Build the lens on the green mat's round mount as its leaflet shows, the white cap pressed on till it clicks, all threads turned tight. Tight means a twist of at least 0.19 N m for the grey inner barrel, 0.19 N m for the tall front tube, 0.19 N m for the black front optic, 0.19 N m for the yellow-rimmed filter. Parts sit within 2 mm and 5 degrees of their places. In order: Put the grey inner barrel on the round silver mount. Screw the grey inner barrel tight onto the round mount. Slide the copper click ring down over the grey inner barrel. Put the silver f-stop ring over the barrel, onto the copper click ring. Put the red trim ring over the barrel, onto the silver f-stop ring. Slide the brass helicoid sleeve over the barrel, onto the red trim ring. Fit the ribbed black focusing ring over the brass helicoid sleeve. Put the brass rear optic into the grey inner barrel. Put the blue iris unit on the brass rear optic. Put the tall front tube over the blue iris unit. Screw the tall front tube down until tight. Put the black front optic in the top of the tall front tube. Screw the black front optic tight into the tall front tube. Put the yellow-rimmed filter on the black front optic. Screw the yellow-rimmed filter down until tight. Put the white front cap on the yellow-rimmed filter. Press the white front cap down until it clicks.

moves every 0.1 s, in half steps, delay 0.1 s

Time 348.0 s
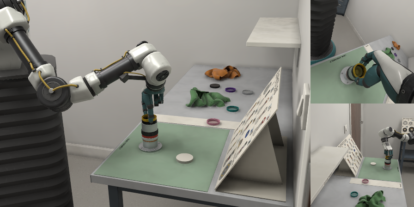C521 R492623546500600500489500599046t515515624i524576625m506576625r490540561l479540554e423591515

R498496499500608500500t501514498r500501497l500500498
R497496501501608498500
R497498501501604498500
R497498501499604497500m500492498r500501498l500501499
R499498502498602499500
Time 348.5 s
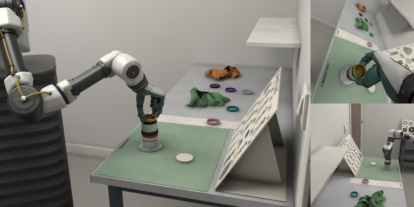C521 R492623546500600501574500568046t515515624i524576625m506576625r490541558l479540552e404594504

R499498504498604499500
R497498501498602499500r499501499l500501499
R497498501498606499500
R499498502499608502500
R499498504499608502500
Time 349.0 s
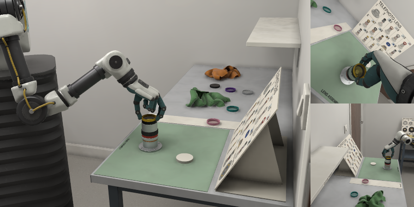C521 R492623545500600501598500481046t514515624i524576625m506576625r490542556l478542551e397609533

R497498503497610501500
R497498503497614501500
R499498504497610501500
R499496504497594501500
R499496504499574502500
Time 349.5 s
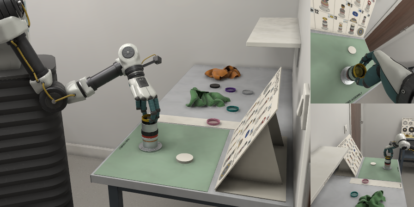C521 R492624545501600500539500408046t514515624i524576625m506576625r490542556l478542551e407608560

R499496504499542502500t504515498i500493499r500501500
hold
hold
hold
Rt502510499i499495499m500495499
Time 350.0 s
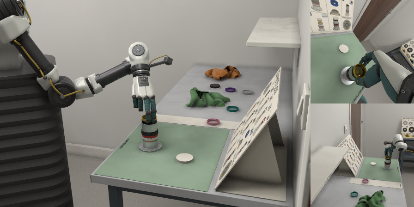C521 R492623545500600500514500401046t515515624i524576625m506576625r490543556l478542551e414604563

R499498504500498500500t500503500i500499500m500498500
R499496504500494500500t500499500i500501500m500501500
R499496504500486500500t500497500i500503500m500503500
R499498504500464500500t500495500i500506500m500506500
R497498503500438500500t500495500i500507500m500507500r500500503l500499501
R497498501500414500500t501498500i500505500r500498506l501498505
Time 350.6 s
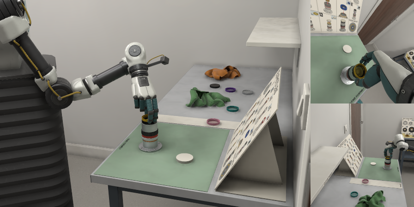C521 R493624546500600500533500406055t514511624i524581625m506581625r490543556l478542551e412605563

R498496499500402500500m500502500r500499504l500498504
R496496499500396500500i499500500r500498505
R497496501500392500500r500499504l500499505
R499496502501394498500r500498503
R499496502501396498500r500500502
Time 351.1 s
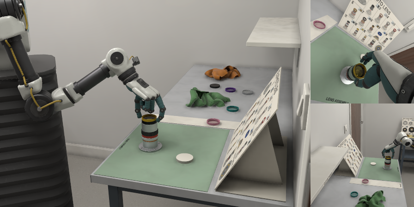C521 R492624545500600500595500468059t515510624i524584625m506584625r490541564l478539557e399611546

R497496501502396501500r500500502
R497498503501398503500
R497498501502398501500
R499498502502398501500
R500496500502396501500
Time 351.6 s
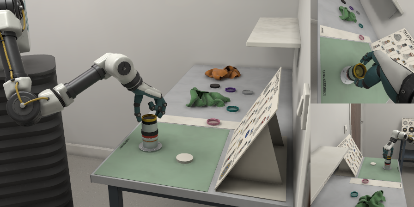C521 R492624546500600499582500558059t515510624i523584625m506584625r490540566l478539559e400600510

R502496501502394501500
R500496500501394503500
R500496500501394503500
R499496502502404501500
R499496502500418500500
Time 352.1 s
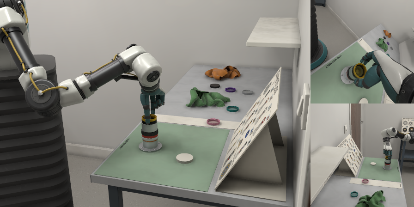C521 R492624545500600500500500600059t515510624i523584625m506584625r490540566l478539559e417591508

R499496502500448500500
R497494501500478500500
hold
hold
hold
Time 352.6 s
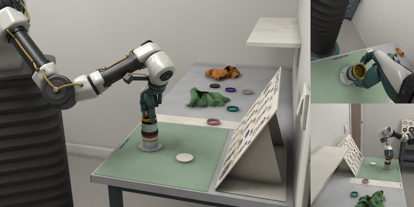C521 R492623546500600501469500595059t515510624i523584625m506584625r490540566l478539559e426590518

hold
Rt500505500i500495500m500495500
hold
Rt500505500i500495500m500495500
Rt500504500i500495500m500495500
Rt500499500i500495500m500495500
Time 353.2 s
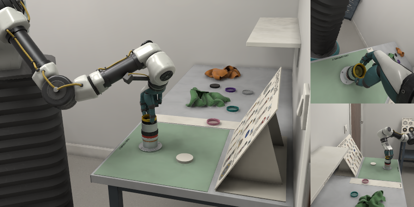C521 R492623546500600500470500595050t515514624i523579625m506579626r490540566l478539559e426590518

Ri501500500m500495500
Rt500507499i500497499m500497499r500500499
Rt501519497i499492498m500493497r500500497l501501498
Rt502528495i498487498m500488496l501501497
Rt502527494i499487498m500487496r500500497
R497496501500508500500t502527494i499485498m500486496r500500497l501501498
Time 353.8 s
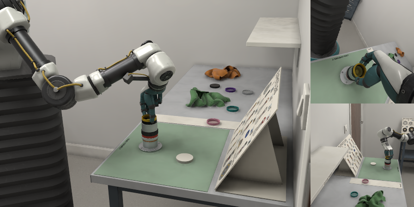C521 R492624546500600500470500595045t515516624i524576625m506576625r490540563l479539557e426590518

R497498501500532500500r500500497l501501498
R497498501500560500500r500500497l500500498
R498498499500586500500t503527494r500500497l500500498
R498498499500602500500
R497498501500606500500r500501497l500501498
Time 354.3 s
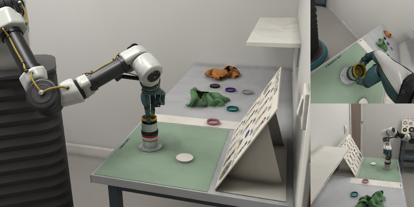C521 R492624545500600500518500598044t514516624i525576626m506576625r490540559l479540554e417591509

R497498501500606500500
R497498503500604500500
R499498504499602497500t504527494r500501499l500501498
R499498504499602497500
R499498502498602499500
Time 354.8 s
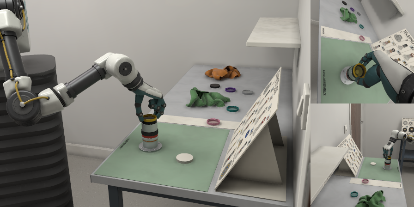C521 R492623545500600500590500544044t514516624i525575626m506576625r490542557l478542551e400599509

R499498502498602499500r499501499
R499498504497606501500
R499498504499610502500
R499498504497614501500
R499498504497618501500
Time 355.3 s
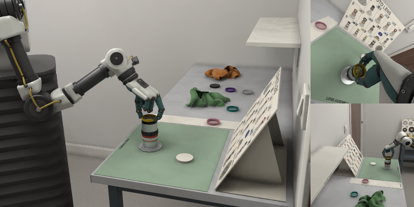C521 R492624545500600501588501452044t514516624i525575626m506575625r489543556l478542551e399611545

R499498504497608501500t506528494i497486497r500501500
R499498504497592501500
R497498503497574501500t511528494m499485496
R497496503500556500500
R497496503500534500500
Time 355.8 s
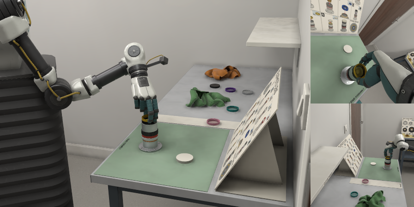C521 R493624546500600500525500403044t511516624i525575625m507576625r490543556l478542551e411606562

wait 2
R491496501499502502500t505525494i498489498m499485496
Rt502511498i499495499m500493498
Rt500499500i500501500m500501500
Rt500498500i499503500m500503500
Rt500496500i499504500m500504500
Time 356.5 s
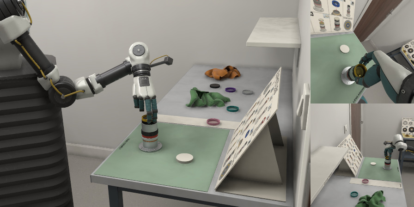C521 R493624546500600500515500401046t516515624i525575625m507578626r490543556l478542551e414604563

Rt499489500i499512500m500512500r500499502l500499501
Ri499513500m500508500r500498506l501498505
Rt499494500i499508500r500499504l500499504
Rt499500500i500501500r500498506l501498504
Rr500499505l501499504
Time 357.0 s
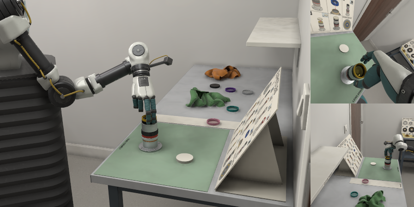C521 R492624546500600500515500401069t515505625i524589626m507588626r490542560l478540554e414604563

Rt500501500l501499504
R497492501500494500500i500499500
R497488501500484500500r500500501
R497480501500472500500l500500501
R500472500499462497500
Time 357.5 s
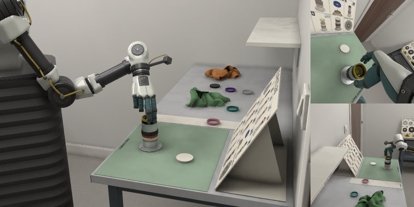C521 R492623546500600500520500402067t515506625i524587626m507588626r490540565l479539559e414605563

R515466486496460486500
R535466463490464472500
R546478450488466460500
R546492450484466457500
R542502453481466456500
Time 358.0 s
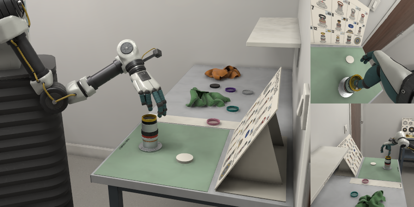C521 R500616539517598496549488414066t515506625i524587626m507588626r490540566l478539560e408608554

R541508457477466455500
R543516457476470457500
R544524455476472459500
R538532462479476466500
R526536473485484476500
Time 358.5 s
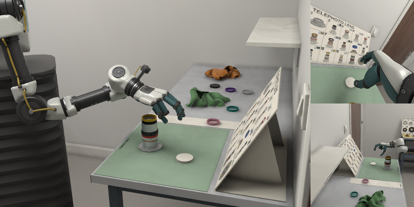C521 R513619526555583488560451437066t515506625i524587626m507588626r490540566l478539560e395610534

R515526486492492487500
R505510497496496494500
hold
hold
R507516498505500512500
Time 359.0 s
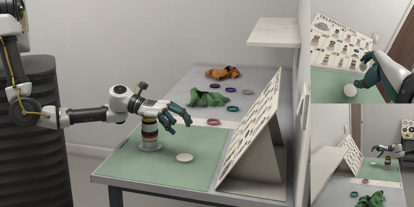C521 R517624522565575486559440446066t515506625i524587626m507588626r490540566l478539560e393609528

R516532495506500527500
R522542497509502543500
R520546498510502554500
R517550499512500561500
R513552500513498563500
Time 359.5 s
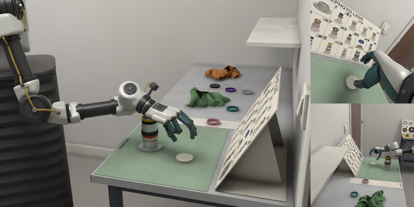C521 R520634521541591491572462442066t515506625i524587626m507588626r490540566l478539560e403608532

R508552501512498554500
R506550502507500542500
R502542501503500524500
R499528502
R496514501
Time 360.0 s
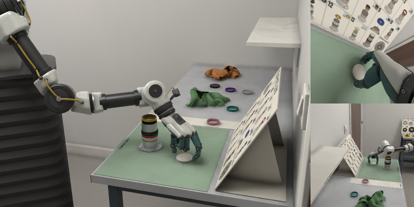C521 R521648521500600500581500441066t515506625i524587626m507588626r490540566l478539560e420601537

hold
hold
Rm499499500
Rt500504500i500496500m499495500
hold
Ri500496500m500495500
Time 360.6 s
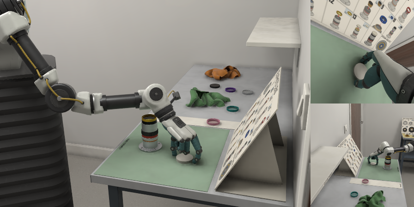C521 R521650521500600499581500441064t515507625i524585626m506587625r490540566l478539560e420601537

Rt500504500i500495500m500495500
Rt500504500i500495500m500495500
Rt500504500i500495500m500495500
Rt500504500i500495500m500495500
Rt500504500i500495500m500495500
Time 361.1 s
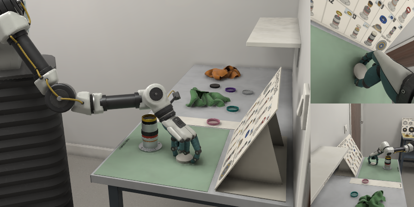C521 R521650521500600499581500441055t515510625i524580626m506582625r490540566l478539560e420601537

Rt500504500i500495500m500495500
Rt500499500i500494500m500499500
Rt500502500i499498500m500499500
Rt500507499i499497499m500497499r500500498l501500498
R497498503t500509499r500500497
R497486501i499495499m500496499l501500497
R497468501r500500497l501500497
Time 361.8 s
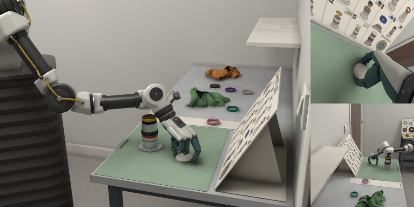C521 R521650521500600500581500441051t515512624i524578625m506579625r490540564l479539558e420601537

R495444503r500500497
R489426509l500500498
R479412519r500500497l500501498
R468408528
R456414538
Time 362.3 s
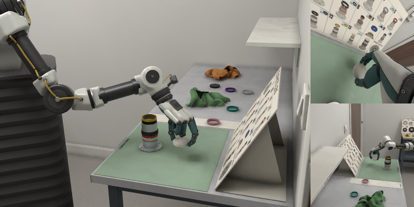C521 R518634524500600500581500441051t515512624i524578625m506579625r490540560l479540554e419601535

R445422547t501508500i500496500r500501498l500501499
R436436555
R430448560
R430464562
R432478560r500501499l500501499
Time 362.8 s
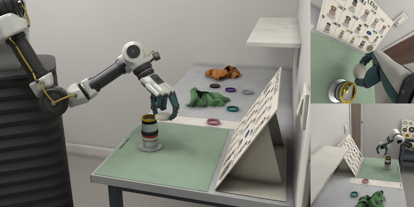C521 R503617537501600500581499441051t515512625i524578626m506579625r490541558l479541553e413605541

R445496547
R459510535
R477514518
R491512508502500501500
hold
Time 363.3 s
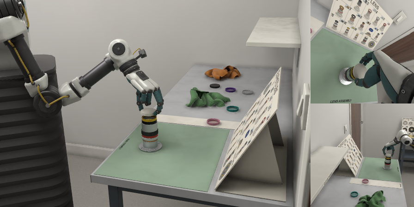C521 R492618546500600500581500441051t515512625i524578626m506579625r490542557l478542552e404609553

hold
hold
hold
R499500502501500498500
R499502502
R499504502501500498500
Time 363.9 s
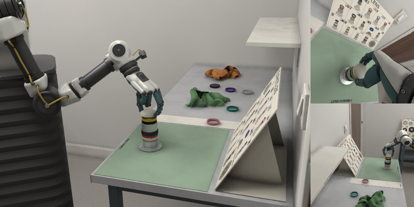C521 R493619546500600501581500441051t515512625i524578626m506579625r490542557l478542552e403610553

R499502502
R499500502
R499498502
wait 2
R497498501
R497500501
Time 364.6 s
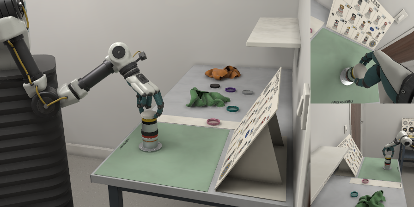C521 R493620546501600501581500441051t515512625i524578626m506579625r490542557l478542552e402610552

R497502501
R497504501
R497504501
R499504502
R499504502
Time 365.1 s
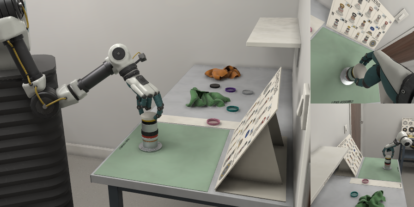C521 R493621546501600501581500441051t515512625i524578626m506579625r490542557l478542552e402610552

R497504501
R497502501
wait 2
Rt500504500i500498500m500498500
Rt500499500i500499500m500499500
Rt500498500i500502500m500502500
Rt500496500i500504500m500504500
Rt500496500i500505500m500505500
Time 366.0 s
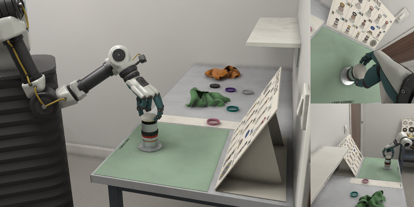C521 R493622546501600501581500441054t515510625i524579626m506580625r490542557l478542552e401610552

Rt500497500i500506500m500504500r500500501l500500501
Rt500499500r500498503l500500503
Rt500501500r500499506l501498505
Rm500501500r500499505l500499503
Rr500499503l500499502
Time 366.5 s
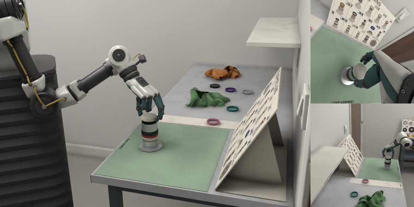C521 R493623546501600501581500441062t515508625i524585626m506585625r490540561l479540556e401610552

R499492502r500500502l500500502
R497486501r500500502
R497482501499500502500r500500502
R497482501r500500502l500500501
R497486501497500501500
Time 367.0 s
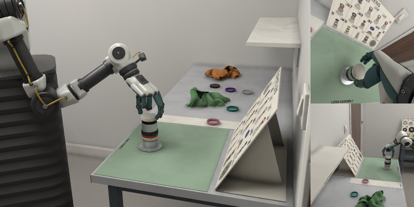C521 R492620546500600501581500441062t515508625i524585626m506585625r490540565l478540558e402610552

Rl501499502
Rl501499501
R497496501
hold
Rt500511500i499489500m500488500
hold
Rt500511500i500488500m500488500
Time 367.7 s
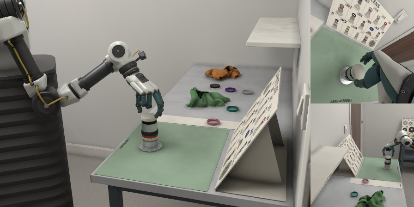C521 R492619545500600500581500441058t515510625i524583626m506583625r490540566l479539559e403610553

Rt500509500
Rt500503500i500495500m500496500
Rt500503500
Rt500503499i500496499m500497499
Rt501512497i499493498m500494498r500500498l500500498
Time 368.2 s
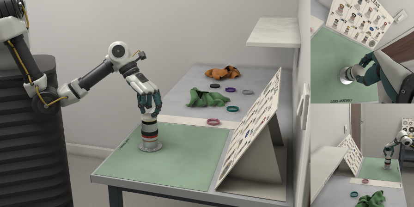C521 R492619545500600500581500441033t515522625i524570626m506570625r490540566l479539559e403610553

Rt500501500i500500499m500500501r499500500l500500501
Ri500502501m500502501l500500501
R499498502m500503501r500500501l500500501
hold
hold
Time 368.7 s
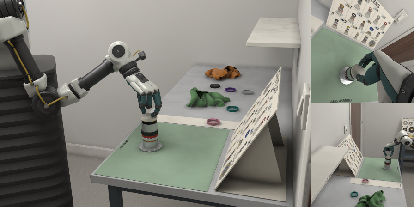C521 R492619545500600500581500441029t515525624i524569626m506569625r490540566l479539560e403610553

hold
R499498502
R499502502
R497504501
R497506501
R497510501
R497514501
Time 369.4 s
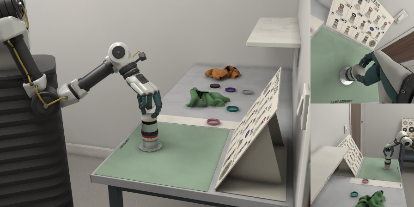C521 R492620545501600500581499441030t515524625i523569626m506569625r490540566l479539560e402610553

R497520503
R497526503
R497530503i500501500
R497532501
R497536501i501501499
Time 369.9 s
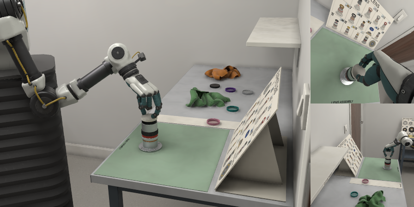C521 R492620546502600500581499441030t515524624i523569626m506569625r490540566l479539560e402610552

R497538501
hold
Rt500505500i499498500m500498500
Rt501514497i499493499m500494498r500500497l500500498
Rt502523494i498489498m500489497
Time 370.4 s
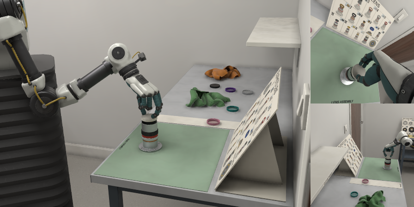C521 R492621546501600501581500441030t515524624i524569625m506569625r490540566l479539560e402610552

R497538501t503526492i499489497m499489496r500500497l501500497
R500530500t502521494i499494498m500496498l501500499
R503520497t501503500i501510502m500510502r500500501l501500501
R506506494t500480503i501523503m501524504r500500502l500500502
R501494496t499469505i502528504m500522504
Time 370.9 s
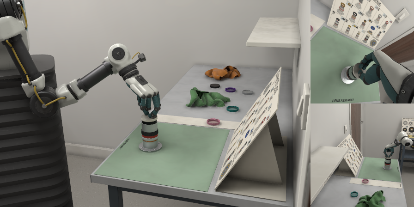C521 R492621546500600501581500441009t516537620i522559622m506563622r490540564l479539558e402610552

R498490499t499467503i501528502m500523502r500500502l500500502
R494490504t500475500l500500501
R496488505t500492499i500504500m500505500
Rt500502500i500498500m500499500
Rt500506500m500497500
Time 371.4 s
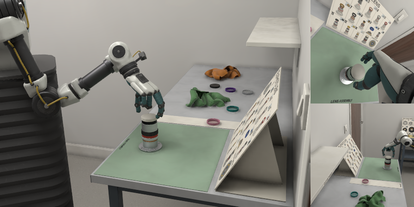C521 R492619546500600500581500441072t515502624i524589625m506589625r490540566l479539560e403610553

Ri500498500
hold
hold
R497498503
R499504504
R499508504
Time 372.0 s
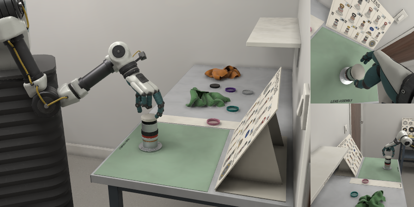C521 R492620546500600500581500441064t515507624i524587625m506587625r490540566l479539560e403610553

R499510502
R499510502
R499510502
R499506502
hold
